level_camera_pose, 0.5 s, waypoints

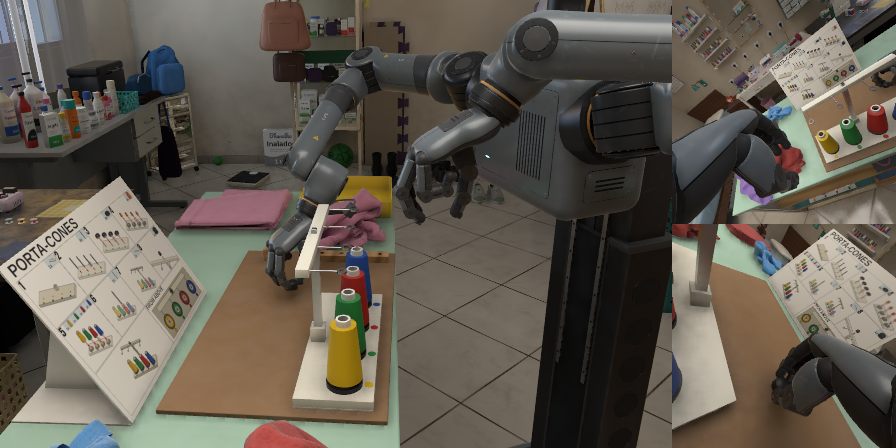R -106 572 1122, 0 100 0, -85 0 -53, 13, tips 17 31 123, 25 62 124, 6 59 124, -13 41 58. L 124 283 750, 0 100 0, 100 0 8, 34, tips 17 -21 124, 26 -72 124, 6 -73 125, -13 -40 66. Camera 623, -1 37 93, 100 3 0
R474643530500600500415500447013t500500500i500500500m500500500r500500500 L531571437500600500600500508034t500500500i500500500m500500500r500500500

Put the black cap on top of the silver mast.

R469618515500600500415500447000t502518494i499490497m500492497 L531571437500600500600500507034
